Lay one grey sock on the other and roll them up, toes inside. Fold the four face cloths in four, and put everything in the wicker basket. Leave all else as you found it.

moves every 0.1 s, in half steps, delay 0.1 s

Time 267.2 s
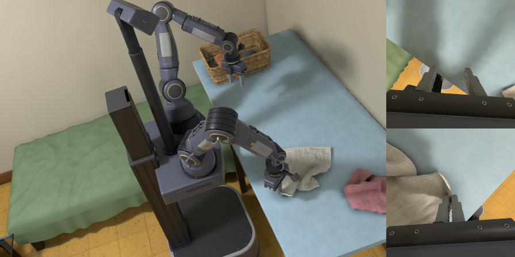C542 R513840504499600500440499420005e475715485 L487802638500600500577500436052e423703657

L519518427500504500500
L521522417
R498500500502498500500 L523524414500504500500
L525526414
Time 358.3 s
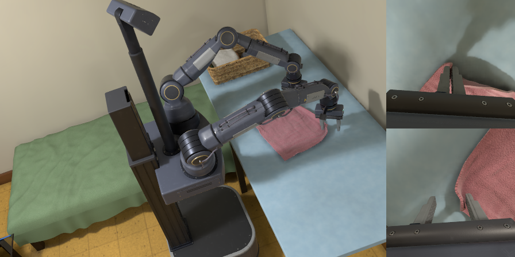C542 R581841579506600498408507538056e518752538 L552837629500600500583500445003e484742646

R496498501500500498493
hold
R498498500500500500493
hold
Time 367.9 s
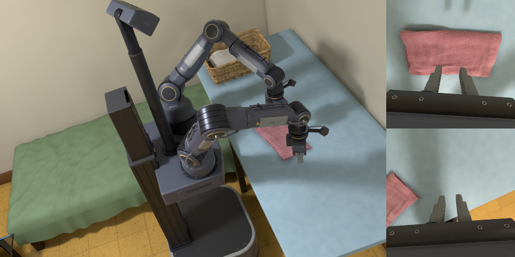C542 R537802510500600500483500402020e469712486 L526819586500600500541500409040e476725634

L499554504500498500500
L498554502500498498500e522528499
L498554502500496498500
L498554502
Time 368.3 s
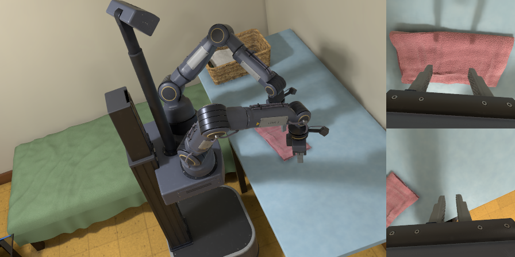C542 R537802510500600500483500402020e469712486 L527831586500600500542500409070e480730633

L498552502
L498542500
L498530500
L498516502500500500500
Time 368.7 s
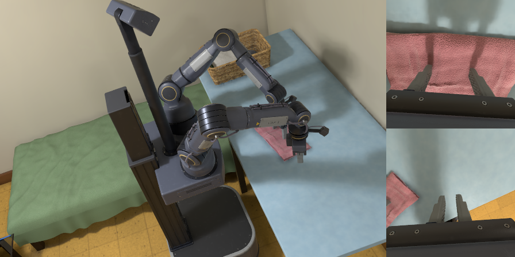C542 R537802510500600500483500402020e469712486 L527842586500600500543500410070e484735632

hold
hold
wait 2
L498502500
L498504500
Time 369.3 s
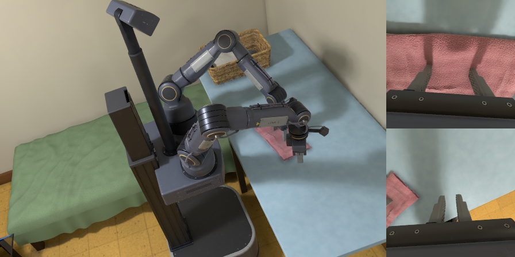C542 R537802510500600500483500402020e469712486 L527844586500600500543500410070e485737631

L498504502
L498504502
hold
L498504502
hold
hold
L498504500500500500493
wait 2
L498506502500500500504
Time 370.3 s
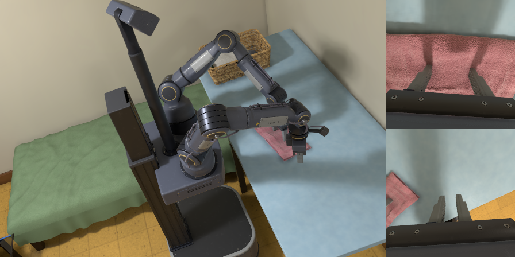C542 R537802510500600500483500402020e469712486 L527845586500600500543500410070e485737631

hold
L496504503500500500493
hold
hold
L496506503
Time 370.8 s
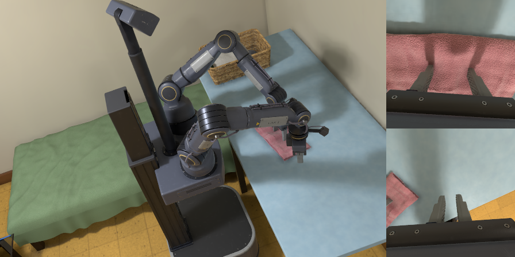C542 R537802510500600500483500402020e469712486 L527845586500600500543500410063e485737631

L496506503500500500493
hold
L496506501500500500493
hold
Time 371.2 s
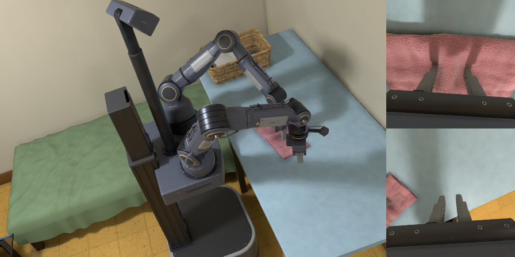C542 R537802510500600500483500402020e469712486 L527845586500600500543500410050e485737631

L496504503500500500493
hold
L496506503500500500493
hold
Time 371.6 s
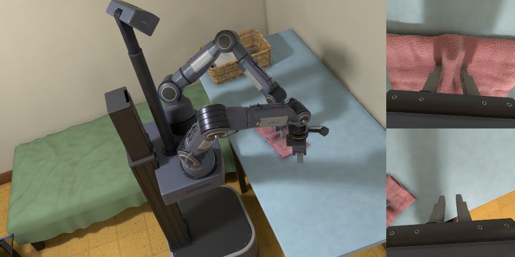C542 R537802510500600500483500402020e469712486 L527845586500600500543500410037e485737631

L496506501500500502493
hold
L496506503500500500493
hold
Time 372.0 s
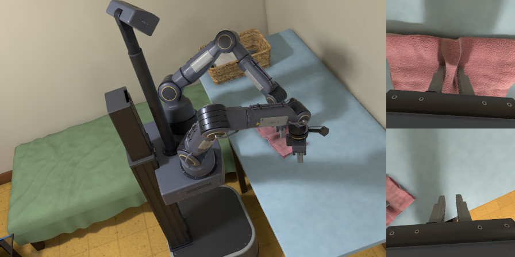C542 R537802510500600500483500402020e469712486 L527845586500600500543500410024e485737631

L496504503500500500493
hold
L496506503500500500494
hold
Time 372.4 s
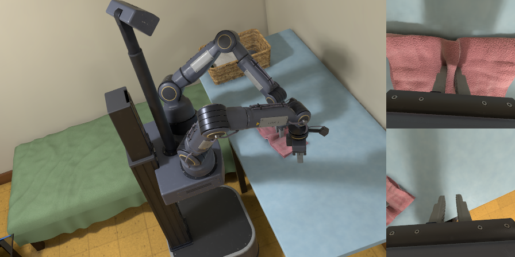C542 R537802510500600500483500402020e469712486 L527845586500600499543499410015e485737631

hold
hold
L496506503502500500495
L496506503502500500504
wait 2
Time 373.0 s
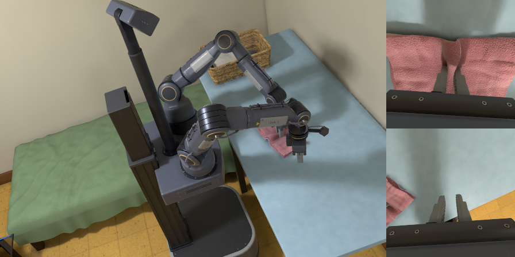C542 R537802510500600500483500402020e469712486 L527845586501600500543500410012e485737631

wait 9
L498492502
L498482502
L498466500
L498450500498500502500
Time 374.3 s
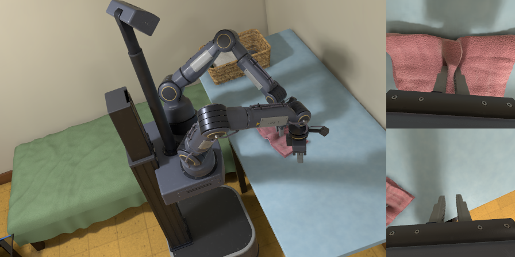C542 R537802510500600500483500402020e469712486 L527842586500600500543500410012e484736631

L498436502
L499430504
L496428503500504500500
L497428506500508500500
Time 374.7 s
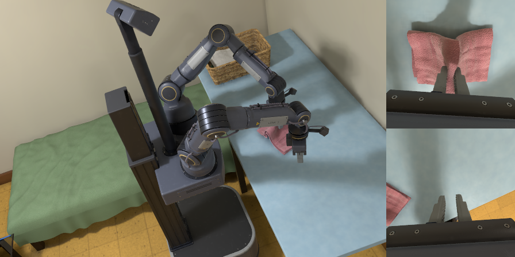C542 R537802510500600500483500402020e469712486 L527829587500600499543500410012e480730633

L496428515500512500500
L493426523500514500500e473476528
L490430530500512500500
L490432534500512500500
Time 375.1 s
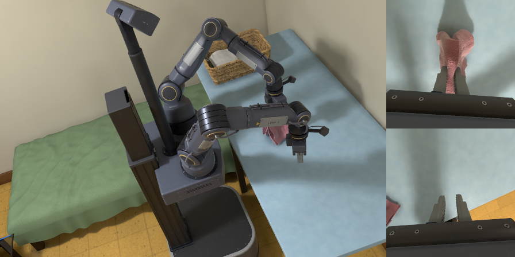C542 R537802510500600500483500402020e469712486 L526813590500600499535500406012e474723637

L489438536500516500500
L489446536500518500500
L487452536500524500500
L483454537500530500500
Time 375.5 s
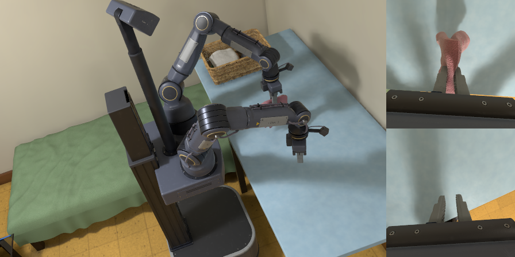C542 R537802510500600500483500402020e469712486 L524801597500600499523499403012e467718643

L479456539500534502500
L477456541500534500500
L476458546500534500504
L472462548500534500500
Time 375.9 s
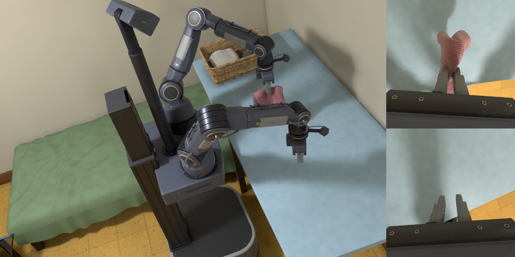C542 R537802510500600500483500402020e469712486 L520792606500600499498499400010e459715649

L468464549500534500500
L466466551500534500500
L465470553500534500504
L463474555500532500500e453492528
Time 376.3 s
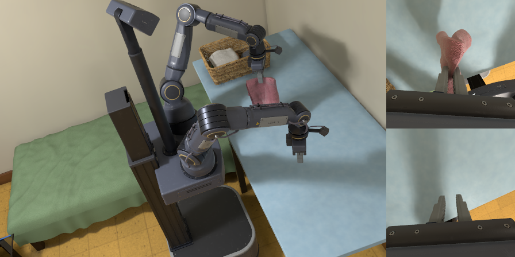C542 R537802511500600500483500402020e469712486 L514784616500600499473499404009e449711656

L464478551500530500500
L468484547500528500500
L474488536500520500500
L481492525500514502500
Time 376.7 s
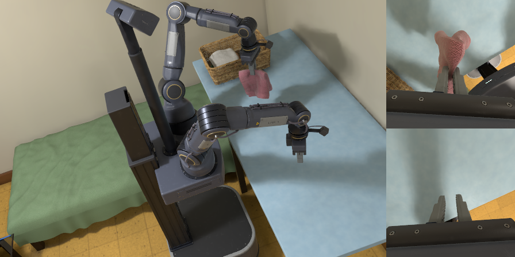C542 R537802511500600500483500402020e469712486 L507780627500600499454499411008e439709661

L490496513
hold
hold
hold
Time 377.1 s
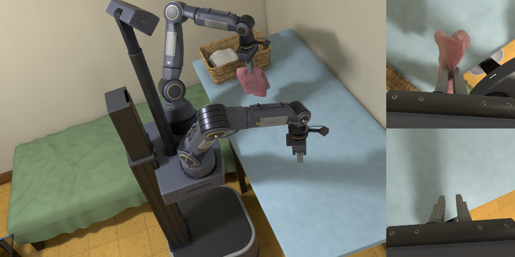C542 R537802511500600500483500402020e469712486 L505780629499600500451499413008e436708661

L498498500500502498500
hold
hold
hold
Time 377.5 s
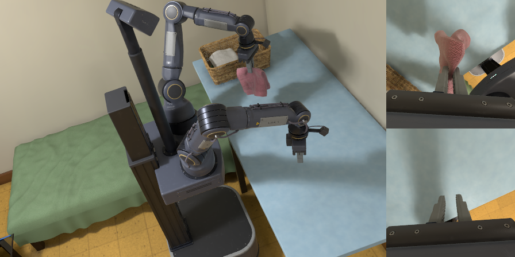C542 R537802511500600500483500402020e469712486 L505780629500600500450499413008e435708661

L498500500
hold
hold
hold
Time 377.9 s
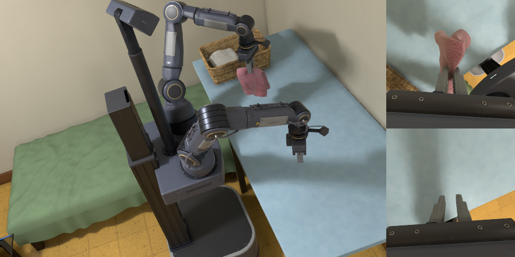C542 R537802511500600500483500402020e469712486 L506780629500600500450499413008e435708661

hold
hold
hold
hold
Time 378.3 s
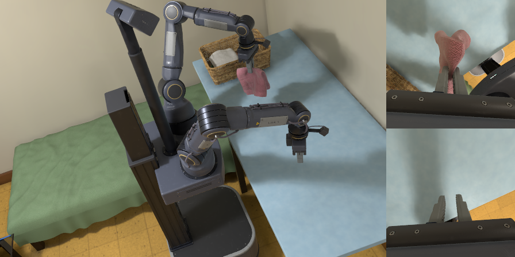C542 R537802511500600500483500402020e469712486 L505780629500600500450499413008e435708661

hold
L494494513500504500500
L489488526500508500500
L485484540500510500500
L481480553500514502500
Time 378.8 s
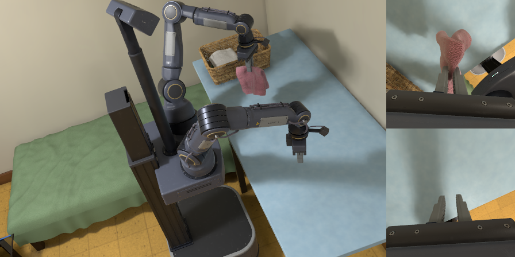C542 R537802511500600500483500402020e469712486 L505779632499600500448499415008e433708662

L476478566498518502500
L473478574498520500500
L472480578500520500500
L472482576500520502500
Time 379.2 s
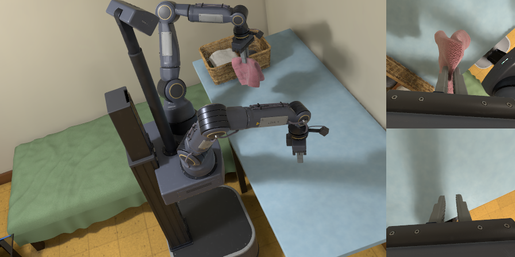C542 R537802511500600500483500402020e469712486 L500775645499600499438498421008e425706662

L472486576498520502500
L470488577498520500500
L469490575500520500500
L469490575500520500500
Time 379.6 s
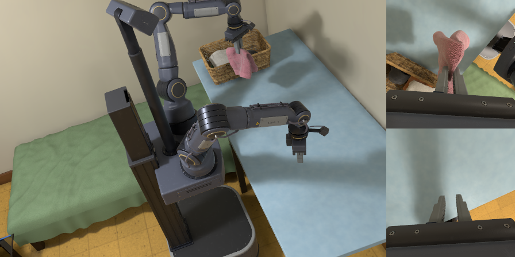C542 R537802511500600500483500402020e469712486 L495772661498600498428497431008e418705661

L471494572500520502500
L469494573500520502500
L467496575498520500500
L467496575498520500500
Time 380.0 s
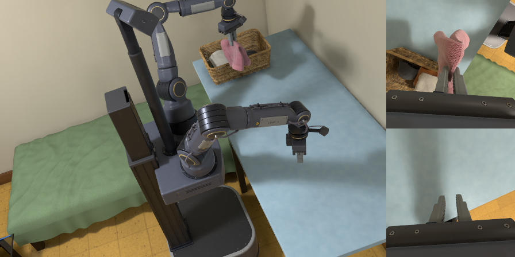C542 R537802511500600500483500402020e469712486 L489770677496600498419496442008e415704661

L467500575499520504500
L464502579499518506500
L459506584499516506500
L455508585499514506500e504518530
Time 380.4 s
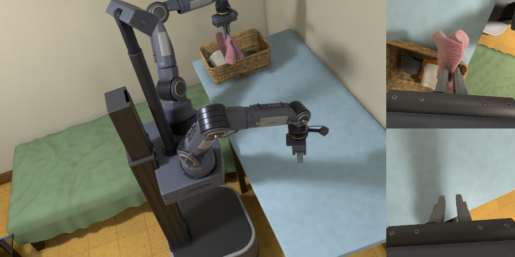C542 R537802511500600500483500402020e469712486 L482770693494600497412493453008e415706663

L453514585497514508500
L453516585497514508500
L458520578497514508500
L461522570497514508500
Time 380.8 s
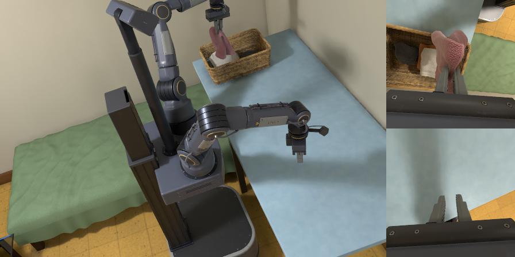C542 R537802511500600500483500402020e469712486 L473773712488599495408487463008e416710670

L467526559499514508500
L476528546497514508500
L482534531496510515500
L488542518495506521500
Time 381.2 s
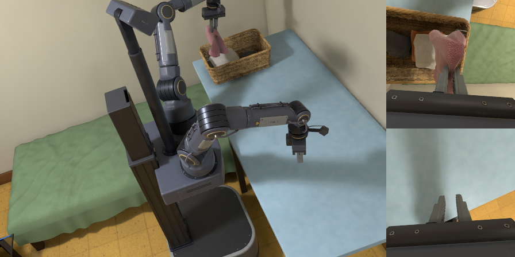C542 R537801511500600500483500402020e469712486 L466779725482598495406481473008e418715677

L493550509495504525500
L493554505495502525500
L492544501494500519500
L496530499496500513500
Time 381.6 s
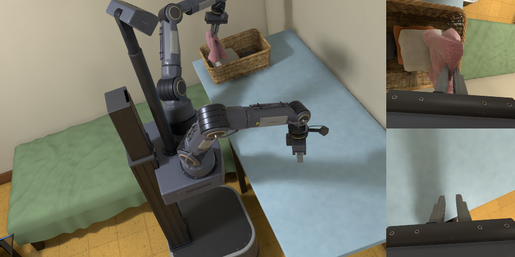C542 R537802511500600500483499402020e469712486 L464790728465593491410464477008e425722683

L496516499
hold
hold
L498498498500500502500
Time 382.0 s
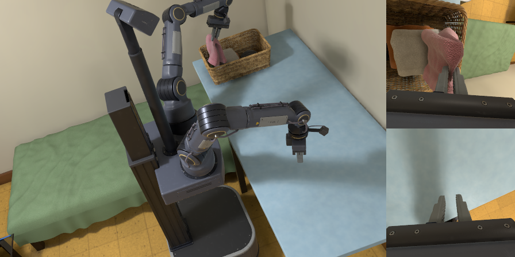C542 R537801511500600500483499402020e469712486 L464794729460591490412459477008e428725685

hold
L500498498
hold
hold
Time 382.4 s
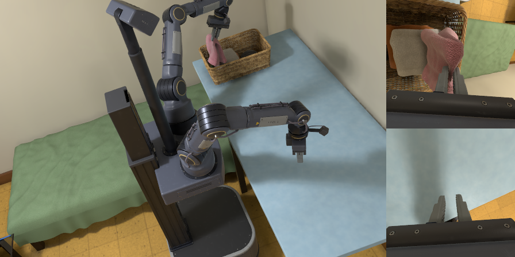C542 R537802511500600500483499402020e469712486 L464794729459591490412458477008e428725685

hold
hold
L489500495
L479504493500498500500
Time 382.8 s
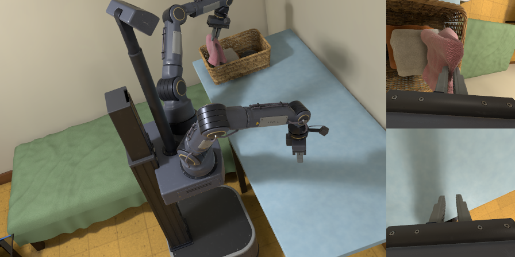C542 R537802511500600500483499402020e469712486 L464794728459591490412458477008e428725685

L471510492500498498500
L471516492
L479526493
L491532495500498502500
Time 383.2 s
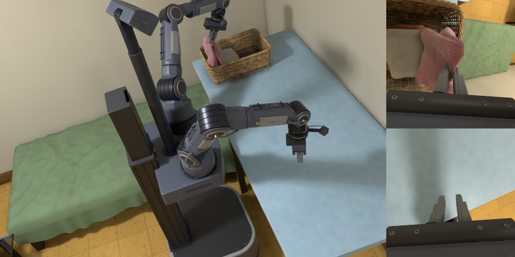C542 R537801511500600500483499402020e469712486 L459796727461591489412459477008e424723684

L504534499499498504500
L517530504499500506500
L529522508499500506500
L540516509499500506500
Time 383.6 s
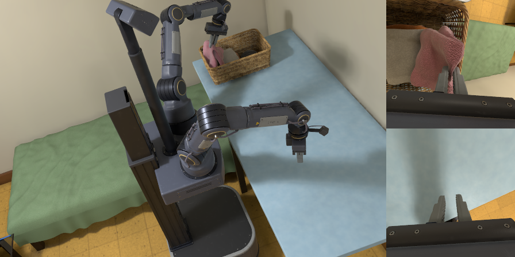C542 R537801511500600500483499402020e469712486 L460803727458590488413457476008e427726686

L542514511499500506500
L542516511499502506500
L538518509499500506500
L535520507499500504500
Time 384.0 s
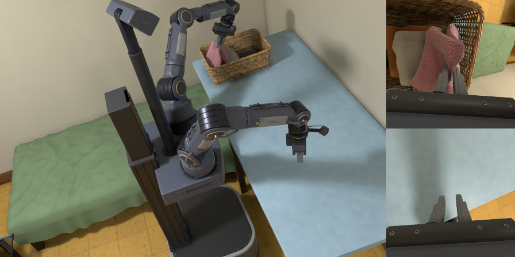C542 R537802511500600500483499402020e469712486 L469807730454588488415453477008e436735690

L535524507499500504500
L533524508499500506500
L533526508499500506500
L531528508499500506500
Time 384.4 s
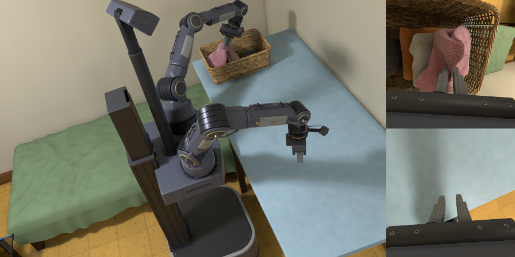C542 R537802511500600500483499402020e469712486 L478813732451586486417449478008e448747692

L529530508499500506500
L527530507499502506500
L521530505499502506500
L512530502501500504500
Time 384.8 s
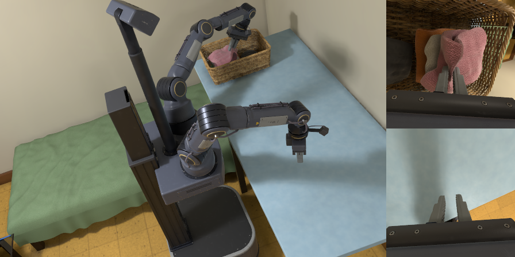C542 R537801511500600500483499402020e469712486 L483819734447584485419445478008e456756692

L506524501
L502516500
L500510498
hold
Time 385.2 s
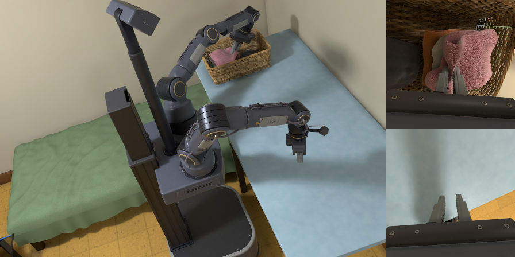C542 R537801511500600500483500402020e469712486 L486824734446583485420444478008e460763691

hold
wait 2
L498500498500500498518
R498498498
hold
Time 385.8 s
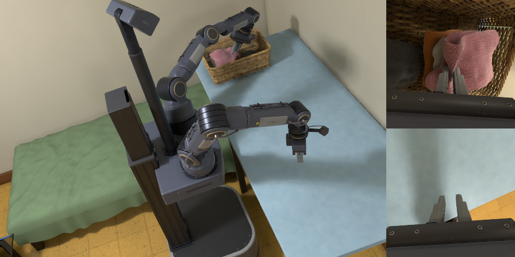C542 R537802511500600500483499402020e469712486 L486825734446583485420444478008e460763691

hold
hold
hold
hold
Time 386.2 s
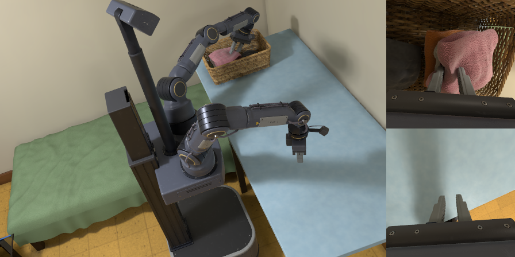C542 R537801511500600500483499402020e469712486 L486825734446583485420444478026e460763691

hold
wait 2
L508488501
L517482504
L516482502500500500497e540530479
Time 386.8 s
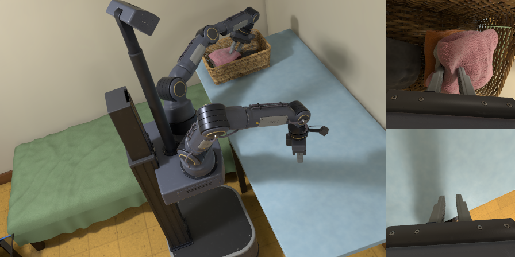C542 R537801511500600500483499402020e469712486 L487823735447583485420445478026e462766690

L508486501500500500509e531518478
L504490499502500500490
hold
L496498499
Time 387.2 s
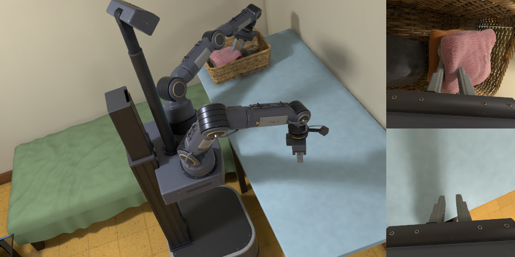C542 R537801511500600500483499402020e469711486 L489821735446583486420445478026e466768687

hold
L498498498500500500507
L498498498
hold
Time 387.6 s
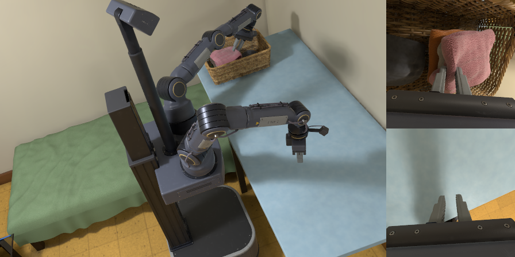C542 R537801511500600500483499402020e469711486 L489821735446583486420444478017e466768687

hold
hold
hold
L497498496
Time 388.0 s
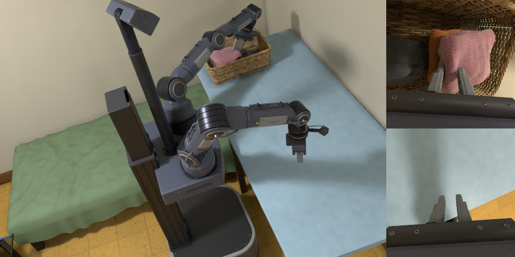C542 R537801511500600500483499402020e469711486 L489821735446583486420444478026e466768687

hold
hold
hold
L502492500501500494508
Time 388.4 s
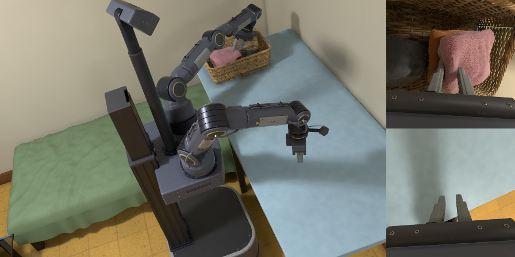C542 R537801511500600500483499402020e469711486 L489821735446583486420444478026e466767687

L508484501503500490500
L510472503504500483500
L514464502505502479500
L512454500507500475500
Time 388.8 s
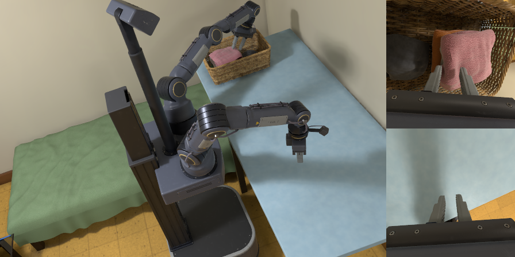C542 R537801511500600500483499402020e469711486 L491817736454588487415452477034e464761687

L508446497507500473500
L499444496507500473500
L492448497507500475500
L477452497507500477500
